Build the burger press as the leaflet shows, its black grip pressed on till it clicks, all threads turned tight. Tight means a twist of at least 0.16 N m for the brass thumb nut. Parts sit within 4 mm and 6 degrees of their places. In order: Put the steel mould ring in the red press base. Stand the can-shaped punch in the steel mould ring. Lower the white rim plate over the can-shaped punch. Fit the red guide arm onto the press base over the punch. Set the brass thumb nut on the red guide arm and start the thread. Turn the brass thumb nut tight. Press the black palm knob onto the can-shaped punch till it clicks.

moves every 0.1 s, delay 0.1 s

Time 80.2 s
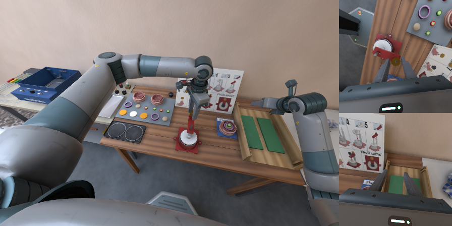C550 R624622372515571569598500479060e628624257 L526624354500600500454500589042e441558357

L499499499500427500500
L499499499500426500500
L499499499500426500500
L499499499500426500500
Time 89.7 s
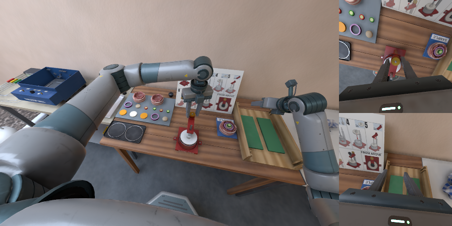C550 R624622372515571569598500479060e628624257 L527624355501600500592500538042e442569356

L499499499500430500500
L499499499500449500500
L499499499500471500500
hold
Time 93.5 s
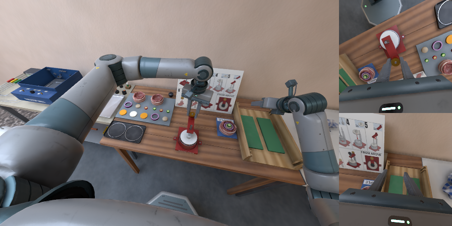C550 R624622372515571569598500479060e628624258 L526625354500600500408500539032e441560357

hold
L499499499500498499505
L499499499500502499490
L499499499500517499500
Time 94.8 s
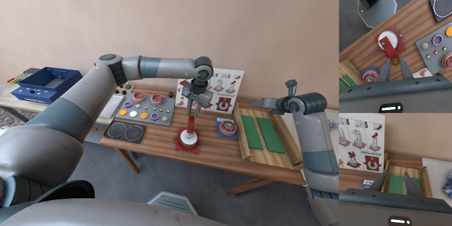C550 R625622372515571569598500479060e628624257 L527625355500600500418500557030e441560357

hold
L499499499500519500500
L499499499501534500500
L499499499501534500500
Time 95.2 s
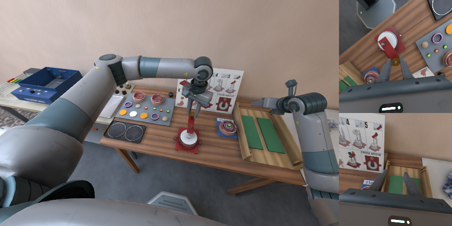C550 R625622372515571569598500479060e628624257 L527625355500600500428500569029e441559357

hold
L499499499500510500500
hold
hold
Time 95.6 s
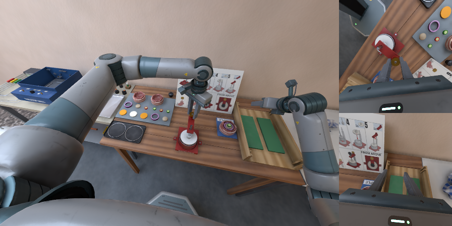C550 R625622372515571569598500479060e628624257 L527625355500600501440500580030e441559357

hold
L499499498500502499536
hold
hold
L499499499500501500500
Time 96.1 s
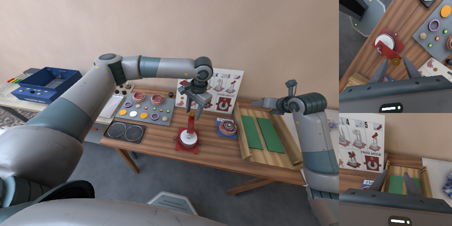C550 R624622372515571569598500479060e628624257 L527625354501600500441500581066e441559357

hold
hold
hold
L498499500500477500490
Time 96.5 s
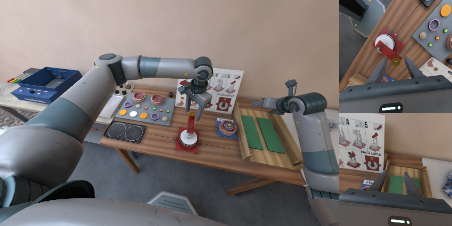C550 R624622372515571569598500479060e628624257 L527625354501600500442500581066e441559357

L498499500500454500500
L498499499499435500500
L499499499499428499500
L499499499499426499500
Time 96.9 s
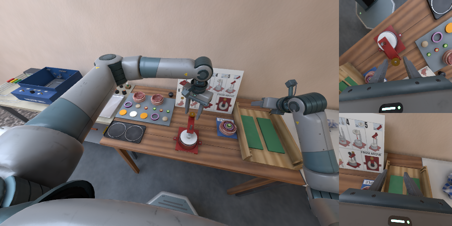C550 R624622372515571569598500479060e628624258 L526625355500600500416500554056e441560357

L499500499500425499500
L499500499500425500500
L499500499500425500500
L499499499499425500500
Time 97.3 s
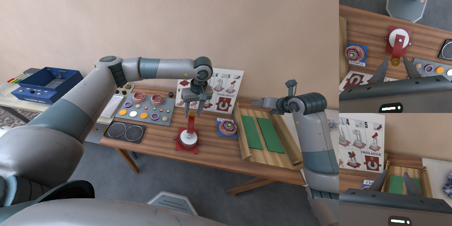C550 R624622372515571569598500479060e628624257 L527625355501600501403501475056e441561357

L498497499499429499500
L498486499499446498500
L497475501499465497500
L493467507498479496500
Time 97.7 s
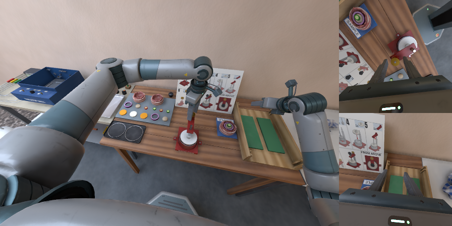C550 R624622372515571569598500479060e628624257 L526623354501600500453501412056e440562357

L487467516498485495500
L478473529497484494500
L470481541498481492500
L465489548498479491500
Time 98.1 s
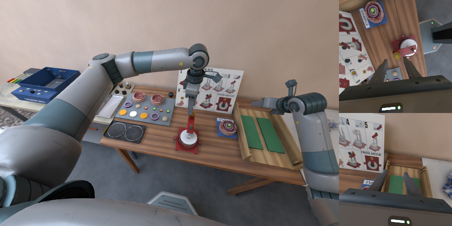C550 R624622372515571569598500479060e628624258 L522613361507600498471501404056e431558358

L464496549499478490500
L465500548499477489500
L466502547500477489500
L468505546501477490500
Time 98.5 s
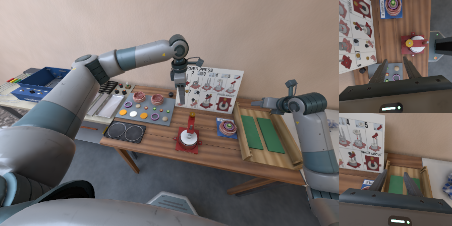C550 R625622372515571569598500479060e628624257 L512612376518598499496500400056e417561355

L469506546502477490500
L471509545502477490500
L472511546502477490500
L474513546503477490500
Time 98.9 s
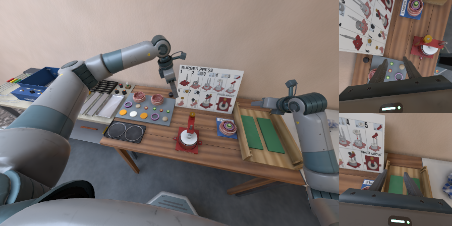C550 R625622372515571569598500479060e628624257 L504614390527596505518500402056e408564353

L476517547504477490500
L479521547505477490500
L483526547506477491500
L487531546506477491500
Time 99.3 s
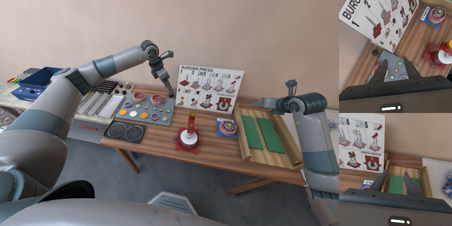C550 R625622372515571569598500479060e628624257 L496619405535592516543500410056e401570350

L492537544507477492500
L496543544507477492500
L500547544508477492500
L504551545508477493500
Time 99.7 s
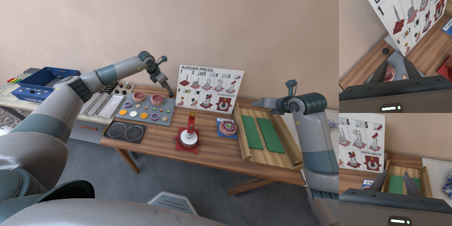C550 R625622372515571569598500479060e628624257 L493632422537587533567500426056e401580347

L507553543508479494500
L510548537507483496500
L510540528505488497500
L508525517
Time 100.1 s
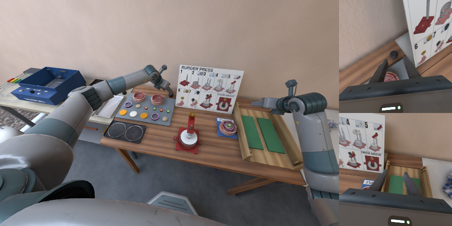C550 R625622372515571569598500479060e628624257 L495647434534582546580500441056e407588347

hold
hold
hold
hold
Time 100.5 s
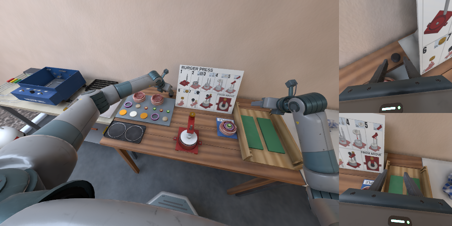C550 R625622372515571569598500479060e628624257 L497654439533580550584500445056e412592347

hold
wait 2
L503506503
L506513507
L509522512
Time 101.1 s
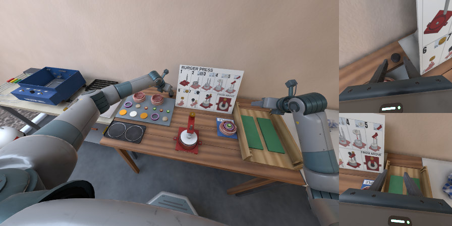C550 R625622372515571569598500479060e628624257 L497655440533580550584500445056e414593347

L511525515501500500500
L510523514
L507518510
L503510506
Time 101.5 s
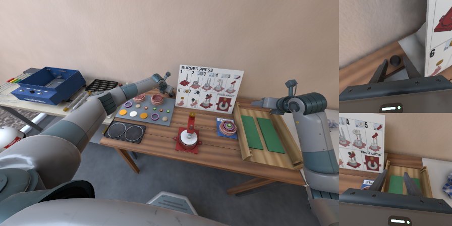C550 R625622372515571569598500479060e628624257 L501662444533580550584500445056e422596347

hold
hold
hold
hold
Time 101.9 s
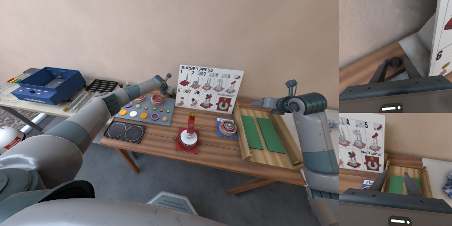C550 R625622372515571569598500479060e628624257 L502665446533580551584500445056e424596348

hold
hold
L500499498
hold
hold
L500498499
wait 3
L499499499500499500460
L499499499500500500460
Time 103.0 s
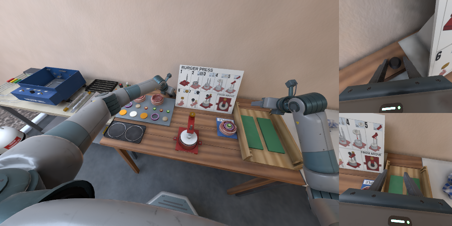C550 R625622372515571569598500479060e628624257 L502664445533580551584500445056e424596348

L499499499500500500460
L499499499500500500490
L498493497500500500490
L496482495500500500490e492491503
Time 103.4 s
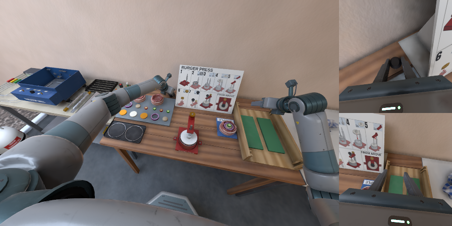C550 R625622372515571569598500479060e628624257 L502664446533580551584500445040e424596348

L490469488500502500500e477485502
L481458478500504499500
L473452469500507500500
L469451462500508499500
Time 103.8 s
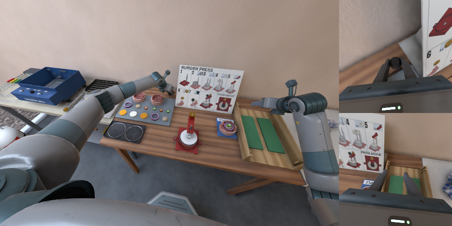C550 R625622371515571569598500479060e628624257 L497653440534580550582501443040e412591347

L471452457500509500500
L475454453499510500500
L483455447499511500500
L490457442499512500500
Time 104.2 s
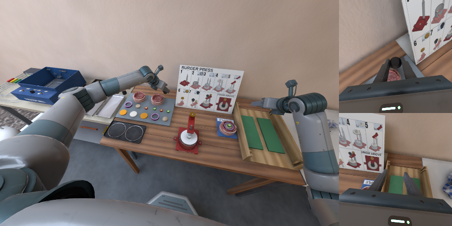C550 R625622372515571569598500479060e628624257 L489639426539579546576501435040e395585343

L497459438499512500500
L502461435499512500500e470482489
L507463434499513500500e475483491
L511465433499513500500e480484493
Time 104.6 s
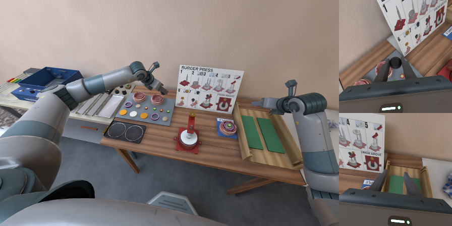C550 R625622372515571569598500479060e628624257 L489626407545579541567501426040e383579339

L514468432499513500500e486486495
L516469432499513500500
L519470432500514500500
L521471432499514500500
